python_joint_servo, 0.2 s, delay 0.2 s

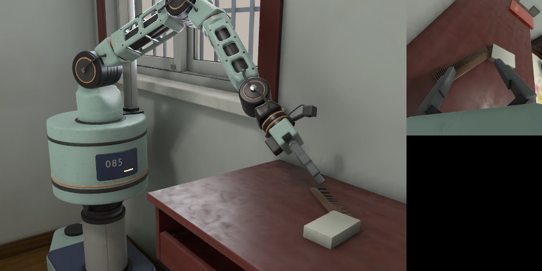R joints -29 56 -26 83 -26 -9 11, 837 151 59, 80 3 -60, 40 -77 50, 80. Torso joints 55. Camera 1332 -500 350, -78 57 -26, 58 81 1
arm.servo_j([-0.509, 0.975, -0.452, 1.442, -0.458, -0.150, 0.194])
arm.gripper.move(0.080)
torso.move(0.055)

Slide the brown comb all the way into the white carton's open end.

arm.servo_j([-0.493, 0.954, -0.479, 1.533, -0.668, -0.352, 0.064])
